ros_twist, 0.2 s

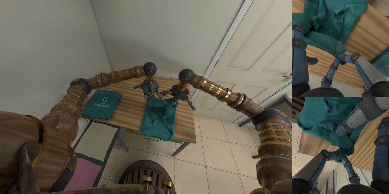R 622 -125 985, 14 0 -99, 93 -35 13, 3, tips 0 -9 178, 143 0 160, 0 14 180, -146 0 158. L 637 85 994, 14 1 -99, -93 35 -13, 0, tips 0 9 178, 142 0 161, 0 -11 178, -146 0 158. Base. Head 11 49. Camera 108 14 1596, 64 12 -76, 18 -98 0

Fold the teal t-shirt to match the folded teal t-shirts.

right_twist: {linear: {x: 0.012, y: 0.000, z: -0.007}, angular: {x: 0.00, y: 0.00, z: 0.00}}
right_gripper: {position: 0.000}
right_thumb: {thumb_x: 0.000, thumb_y: 0.000, thumb_z: 0.000}
right_index: {index_x: 0.000, index_y: 0.000, index_z: 0.000}
right_middle: {middle_x: 0.000, middle_y: 0.000, middle_z: 0.000}
right_ring: {ring_x: 0.000, ring_y: 0.000, ring_z: 0.000}
left_twist: {linear: {x: 0.012, y: 0.000, z: -0.008}, angular: {x: 0.00, y: 0.00, z: 0.00}}
left_gripper: {position: 0.000}
left_thumb: {thumb_x: 0.000, thumb_y: 0.000, thumb_z: 0.000}
left_index: {index_x: 0.000, index_y: 0.000, index_z: 0.000}
left_middle: {middle_x: 0.000, middle_y: 0.000, middle_z: 0.000}
left_ring: {ring_x: 0.000, ring_y: 0.000, ring_z: 0.000}
cmd_vel: {linear: {x: 0.009, y: 0.000}, angular: {z: 0.00}}
head: {pan: 0.00, tilt: 0.00}
